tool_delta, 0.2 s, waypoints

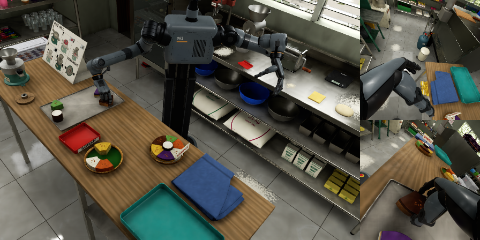R -366 1152 1435, 1 100 0, 54 -1 -84, 36, tips 17 11 123, 27 82 125, 6 44 75, -13 40 67. L 480 757 1140, -66 64 -40, -74 -42 53, 96, tips 17 13 122, 29 -106 123, 6 -107 125, -18 -107 121. Base. Camera 1188, 6 67 74, 100 -9 0

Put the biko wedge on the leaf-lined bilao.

R500500500500500500499t500500500i500496500m500500500r500500499 L500500500 B500500500
